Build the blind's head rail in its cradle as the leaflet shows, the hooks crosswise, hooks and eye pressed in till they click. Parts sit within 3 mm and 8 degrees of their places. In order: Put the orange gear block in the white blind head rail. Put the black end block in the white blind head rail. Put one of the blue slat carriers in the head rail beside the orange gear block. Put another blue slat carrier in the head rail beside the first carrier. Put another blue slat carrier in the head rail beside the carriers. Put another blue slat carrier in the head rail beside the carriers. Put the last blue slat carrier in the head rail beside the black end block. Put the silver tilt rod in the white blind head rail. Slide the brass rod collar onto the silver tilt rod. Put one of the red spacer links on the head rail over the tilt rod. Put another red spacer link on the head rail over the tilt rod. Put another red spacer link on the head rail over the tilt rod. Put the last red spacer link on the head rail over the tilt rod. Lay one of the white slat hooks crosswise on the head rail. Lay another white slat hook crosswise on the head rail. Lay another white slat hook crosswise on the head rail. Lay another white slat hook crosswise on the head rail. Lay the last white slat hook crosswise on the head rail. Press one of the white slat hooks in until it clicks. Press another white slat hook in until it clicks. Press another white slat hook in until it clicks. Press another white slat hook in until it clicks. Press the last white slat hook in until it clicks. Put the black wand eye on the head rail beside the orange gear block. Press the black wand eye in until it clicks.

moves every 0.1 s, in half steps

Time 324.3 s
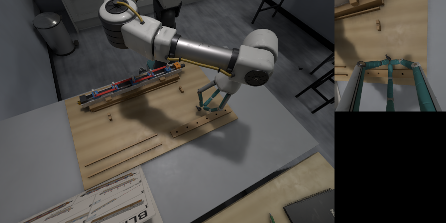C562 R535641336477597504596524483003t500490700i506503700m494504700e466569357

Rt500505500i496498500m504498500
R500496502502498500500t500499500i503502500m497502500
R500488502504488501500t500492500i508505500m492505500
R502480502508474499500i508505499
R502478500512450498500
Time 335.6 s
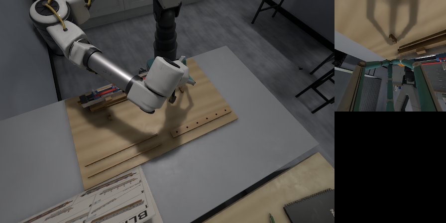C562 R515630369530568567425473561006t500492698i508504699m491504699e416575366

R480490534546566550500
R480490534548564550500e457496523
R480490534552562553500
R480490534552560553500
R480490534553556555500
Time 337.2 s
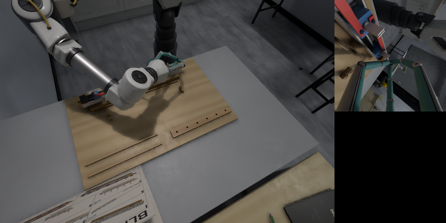C562 R507628382548541577527409532006t500492698i508504699m491504699e400576376

hold
R503498504494500503500
R503498506489502507500
R505498509483502510500
R505498509481502510500
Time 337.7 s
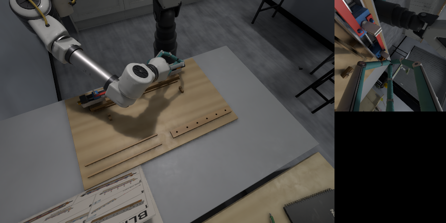C562 R507628383547547575530412537006t500492698i508504699m491504699e400575376

R505498511483500510500
R505500509485500508500
R503504506489500507500
R502508502
R498508498
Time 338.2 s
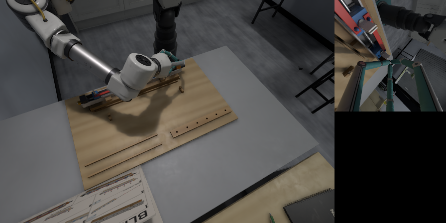C562 R508630383545555570534417544006t500492698i508504699m491504699e399573377

R497506496
R497504496
hold
hold
R500498502i492496497
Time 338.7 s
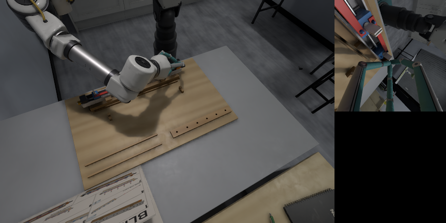C562 R507631382545555570534417544001t500496697i507504698m493503698e399573377

hold
hold
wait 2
Rt500501500i493496497m507498498
Rt500498501i497499499m502500500
hold
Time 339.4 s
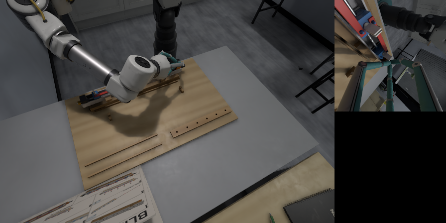C562 R507631382545555570534417544002t500495697i508504698m492503698e399573377

hold
Rt500504499i492496497m508497497
hold
Rt500504499i491495497m509496497
Rt500499501i496499499m503500500
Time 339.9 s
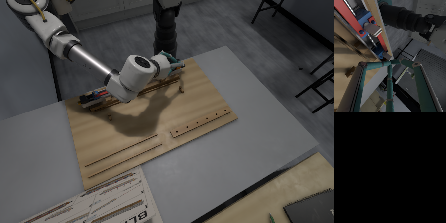C562 R507631382545555570534417544001t500496697i508504699m493503698e399573377

hold
Rt500498501i497499499
Rt500496501i500501500m500501500
Rt500493501i504503501m496503501
Rt500493501i505503501m495504501
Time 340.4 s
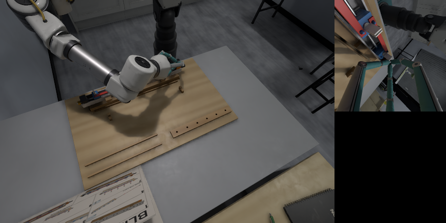C562 R507631382545556570534417544007t500490699i508505699m491504699e399573377

Rt500495500
Ri502501500
hold
Rt500498501
hold
Rt500497501
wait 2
R493484489498498498500t500497501
R485472478493494495500t500496501
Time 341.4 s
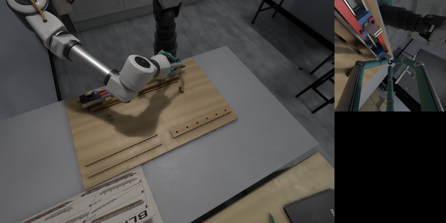C562 R507630382545556570534417544016t500486700i513507700m487507700e399573377

R487468478476480483500e496480501
R493472491459466473500t500501500
R501480504446452463500
R505486511441444458500t500502499
R506488513439438458500
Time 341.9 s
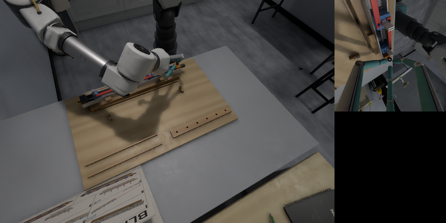C562 R505627379540565564508428569017t500485700i513507700m487507700e398570377

R508488515439434460500
R508486515438430462500
R508488515440428464500
R508488513444426467500
R508490515445424469500e511482491
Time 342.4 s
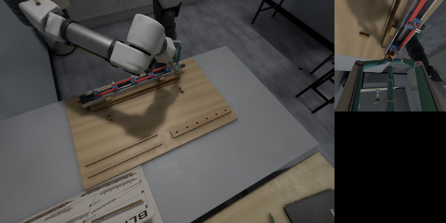C562 R506626381532580551456465583016t500485699i513507700m487507700e399568376

R508490515447422473500
R508488515449418475500
R508488515450416480500
R508490515452414482500
R508490515454414484500
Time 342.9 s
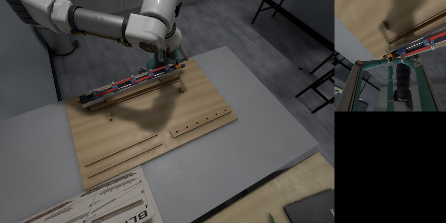C562 R507625382522591536414500552016t500485699i513507700m487507700e404564373

R508490515455412488500
R508490515459410491500e533480480
R508490515460410495500
R508490515462408497500
R508492517464408501500
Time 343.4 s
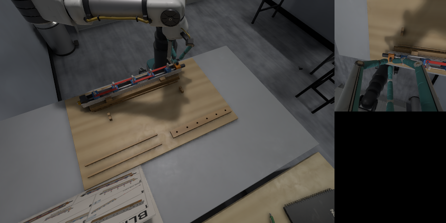C562 R507624384511598518401513491016t500485699i513507700m487507700e411561368

R510492515467408504500
R508492515471412506500
R506492513477426509500e538478483
R505494511481442508500e534484488
Re519488494
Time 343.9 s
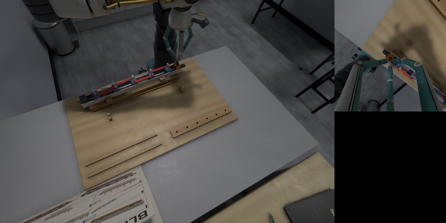C562 R508623385501600503421503439016t500485699i513507700m487507700e421557364

R503498504494482503500
hold
hold
hold
R501498504500508500500t500502500i499499500m501499500
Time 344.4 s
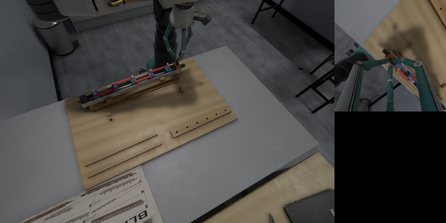C562 R508623385500600500426500433016t500485699i513507700m487507700e423556363

R501500504500514500500t500504499i494497498m506497498
R501502504500520500500t500501500i499500500m501499500
R501504504500524500500
R502504502500526500500
R502504502500526500500m499501500
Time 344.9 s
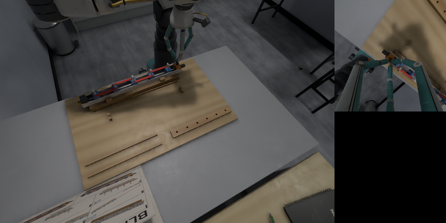C562 R508624385500600500418500442013t500487699i511507700m489506700e423556363

R500504502500526500500
R499504504500526500500
R499502504500526500500
R501502504500526500500
R502502502500526500500
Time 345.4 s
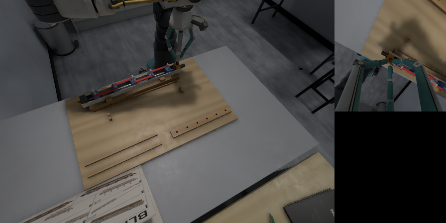C562 R508624385500600500409500458013t500487699i511507700m489507699e423557363

R502504502498526500500
R502504502498526500500
R501504504500526500500
R501504504500526500500
R501504504500526500500
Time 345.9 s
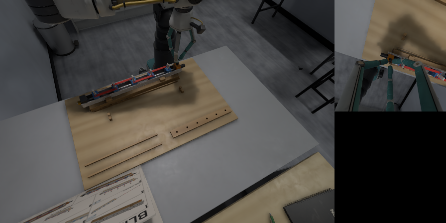C562 R508626385500600500403500474013t500487699i511507700m489507699e423557363

R502504502500526500500e494496503
R502502502500526500500
R502502502500526500500
R502502502500526500500
R501504504500524500500
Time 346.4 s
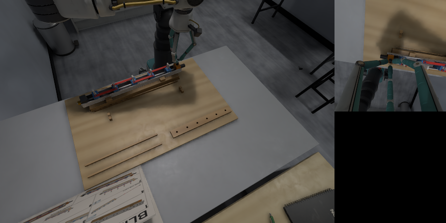C562 R508627385500600500400500492013t500487699i511507700m489507699e423557363

R501506504500524500500
R501514504
R500520502500510500500
R500518502
hold
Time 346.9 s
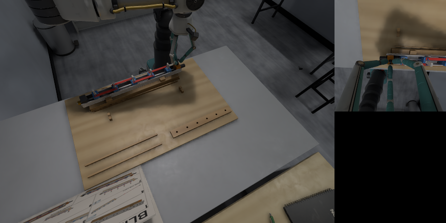C562 R508630385500600501400500502013t500487699i511507700m489507699e423558363

hold
R501500504
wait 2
R502498502
Rt500502500i498498500m502499500
Rt500504500i496497500m504498500
Ri495497500m504498500
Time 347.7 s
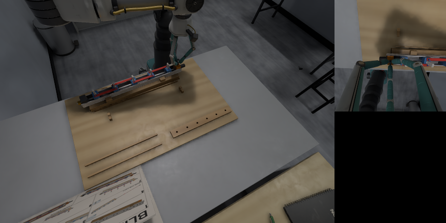C562 R508630385500600500400500503009t500489699i509505700m490506699e423559363

Rt500504500i495498500m504498500
Rt500504500i499500500m500499500
Rt500502499i495497498m504497498
Rt500504498i492494496m508496497
R502498502498494500500m508496497
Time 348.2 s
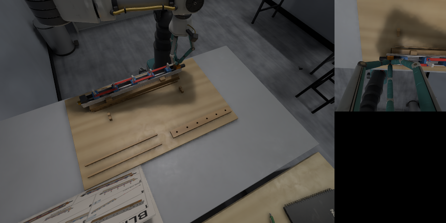C562 R508630385500600500400500503004t500491699i507504700m492504699e423559363

R502498502498484500500t500506498
R502498502498472500500
R502498502500466500500
R502498502500460500500i493494497
R502498502500458500500
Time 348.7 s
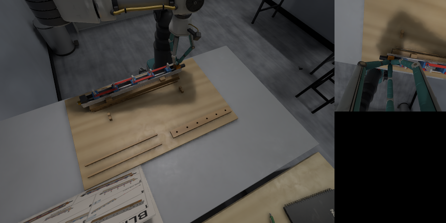C562 R508630385500600500401500486003t500492699i506504699m493504699e423559363

R502498502500458500500
R502498502500458502500
R500498502500458502500
R500498502500458500500e493496505
R500498502500458500500
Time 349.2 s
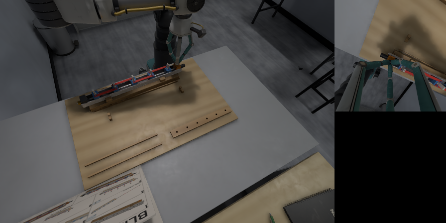C562 R508630385500600500409500458003t500492699i506504699m493504699e423559363

R502498502500458500500
R502498502500458500500
R502498502500458500500i494493497m507498498
R502498502500458500500
R502498502500458500500
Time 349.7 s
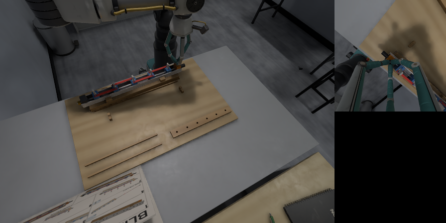C562 R508630385500600500425500434003t500492699i507503700m494504699e423559363

R502498502500458500500
R502498502500458500500
R500498502500458500500m505497498
R502498502500458500500
R502498502500458500500
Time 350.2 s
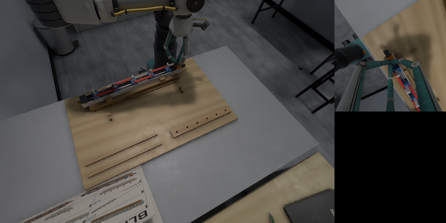C562 R508630385500600500446500416003t500492699i507503700m494504699e423560363

R502498502498458500500
R502498502498458500500
R502498502500458500500e488496502
R502498502500458500500
R502498502500458500500
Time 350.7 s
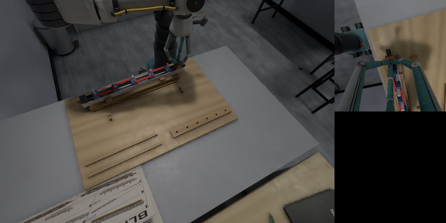C562 R508630385500600500473500404003t500492699i507503700m494504699e423560363

R500498502500458500500
R500498502500460500500i492494497m504497499
R500498502500464500500
R502498502500470500500
hold
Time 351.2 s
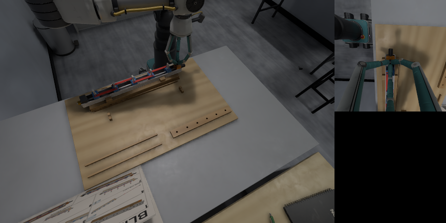C562 R508630385500600500498500400003t500492699i507504700m493504699e423560363

R502498502500490500500
hold
hold
hold
Rt500504499i495495498m504498499
Rt500501499i498498499m501499499
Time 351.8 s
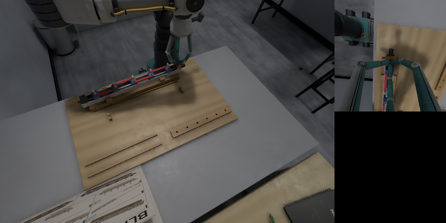C562 R508630385500600500503500400003t500492699i507504700m493504699e423560363

Rt500499500i501500500m499500500
Rt500499500i501501500m499501500
Rt500498500i502501500m498501500
Rt500498500i502501500m498501500
Rt500497500i502501500m497501500
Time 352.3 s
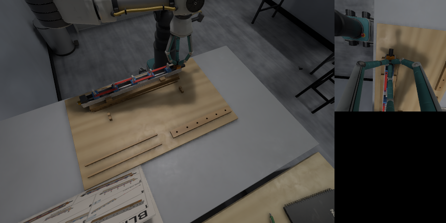C562 R508630385500600500503500400009t500489699i509505700m491505699e423560363

Rt500499500
R501496504i502501500m499501500
R501482504m499501500
R501468504i501501499
R502456502t500499500
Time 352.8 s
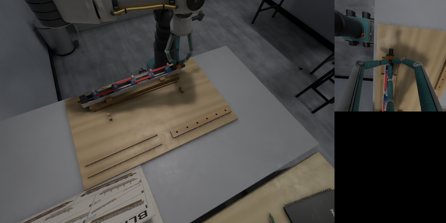C562 R508628385500600500503500400013t500488699i511506700m489506699e423559363

R502456502
R500466502
hold
hold
hold
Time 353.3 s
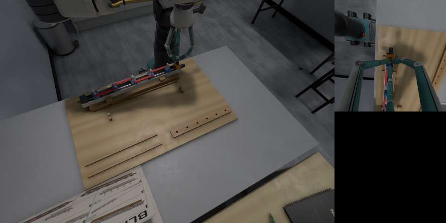C562 R508623385500600500503500400014t500487699i511507699m488506699e423557363

R502498502
hold
Rt500502500i498499500m502499500
R502500502500506500500t500504500i496498500m504498500
R502500502500512500500m504498500
R502502502500518500500t500504500i496498500m504498500
R504502501500522500500t500504500i496498500m504498500
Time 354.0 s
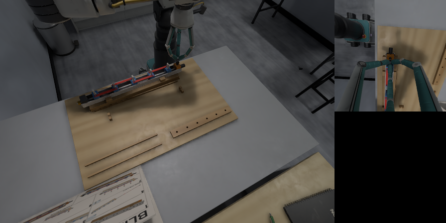C562 R508623385500600500498500400005t500491699i507505699m493504699e423557363

R504502501500522500500t500504500i496498500m504498500
R504502501500522500500t500504500i496498500m504498500
R502502502498522500500t500501500i499499499m502499499
R502502502498522500500t500504498i494496497m507496497
R502502502500522500500t500505498e494494503
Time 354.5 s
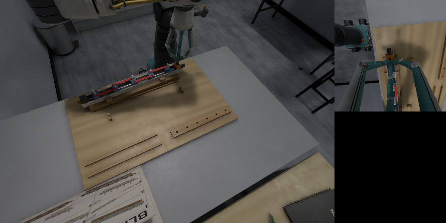C562 R509624384500600500483500401000t500494699i505503699m495503700e423557363

R504502501500522500500
R504500501500522500500
R504500501500522500500
R502500502500522500500
R502502502500522500500
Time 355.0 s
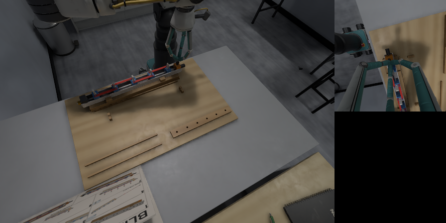C562 R509625384500600500468500405000t500494699i505503699m495503700e423556363

R502502502500522500500
R504502501500522500500
R504502501500522500500
R504502501498520500500
R502500502498514500500
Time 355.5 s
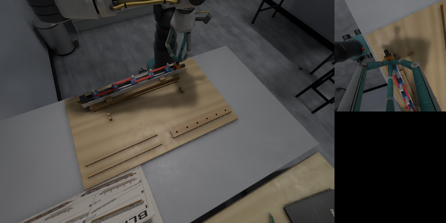C562 R509625384500600500455500411000t500494699i505503699m495503700e424557363

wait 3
R502498502
hold
R502500502
R502508502
R502516502
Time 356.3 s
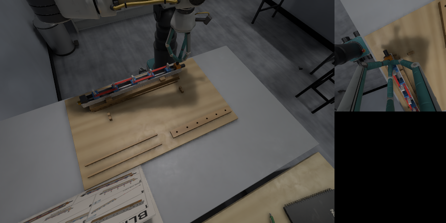C562 R510626384500600500452500412000t500494699i505503699m495503700e424557363

R499520504
R499522504
R500522502
R502524502
R502530502
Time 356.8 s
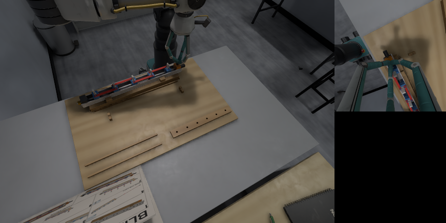C562 R510628384501600500452500412000t500495699i505503699m496503698e424558362

R500536502
R500534502
R500530500
R500510500
R500488500
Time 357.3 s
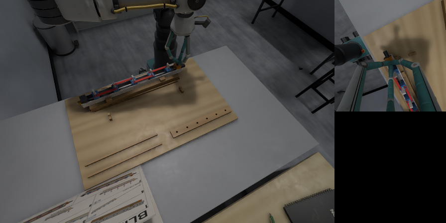C562 R510629384501600500452500412000t500496698i505504699m496505697e424559362

R500466500
R500450502
R499452504500500500500
R499468506
hold
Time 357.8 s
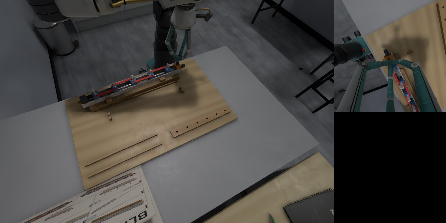C562 R509623384500600500452500412000t500495699i505503699m496503699e424556363

hold
hold
hold
R506488481t500504499i494497498e496492503
R512474453t500495500i502501499m498501499e496488503
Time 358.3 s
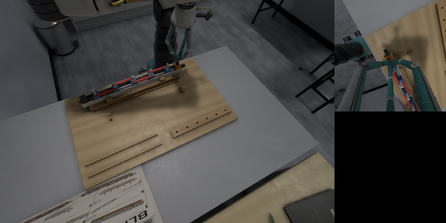C562 R510621383500600500452500412000t500494699i505503699m495503699e424556363

R519456418t500479501i516510501m483509501e496482503
R522444394t500470500i526515500m473515500
R526436378t500475500i524514500m476514500
R526436376
R522444392
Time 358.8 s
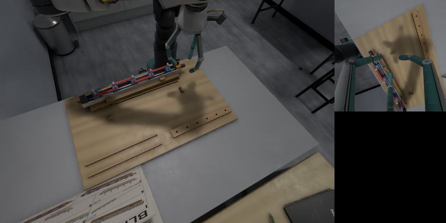C562 R514611361500600501452501412062t500462699i533519699m468519699e426552362

R517456415
R511470449
hold
hold
hold
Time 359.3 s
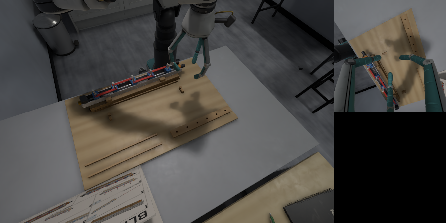C562 R515606352500600501452500412063t500462699i533519699m468519699e429550362

hold
hold
hold
hold
hold
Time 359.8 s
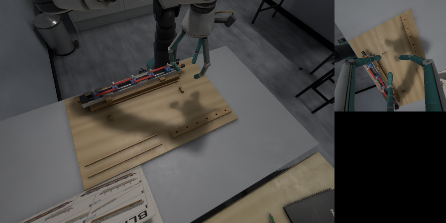C562 R515606352500600500452500412063t500462699i533519699m468519699e429550362

hold
